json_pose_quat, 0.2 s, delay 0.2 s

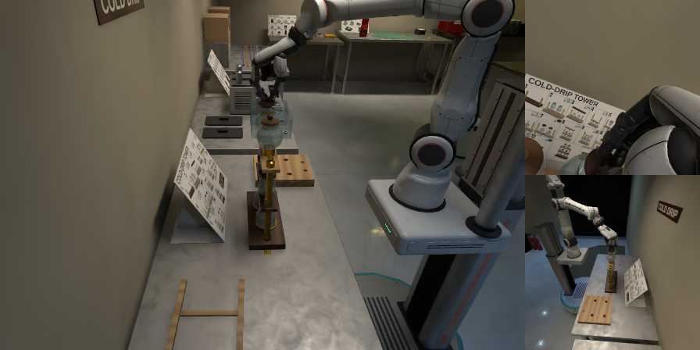R 529 -237 487, 0 0 -100, 94 -35 0, 6, tips 22 54 176, 34 81 178, 9 81 177, -14 60 79, -31 59 72. Base. Camera 622 829 840, -7 -85 -53, -100 6 3
{"arm": {"position": [0.529, -0.237, 0.487], "rotation": [0.001, 0.821, 0.571, -0.001], "gripper": 0.006, "thumb": [0.022, 0.054, 0.176], "index": [0.034, 0.081, 0.178], "middle": [0.009, 0.081, 0.177], "ring": [-0.014, 0.060, 0.079], "little": [-0.031, 0.059, 0.072]}, "base": [0.000, 0.000, 0.000]}

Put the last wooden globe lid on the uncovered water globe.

{"arm": {"position": [0.529, -0.237, 0.484], "rotation": [0.004, 0.819, 0.573, -0.003], "gripper": 0.000, "thumb": [0.023, 0.067, 0.172], "index": [0.032, 0.073, 0.175], "middle": [0.008, 0.074, 0.175], "ring": [-0.014, 0.061, 0.079]}}
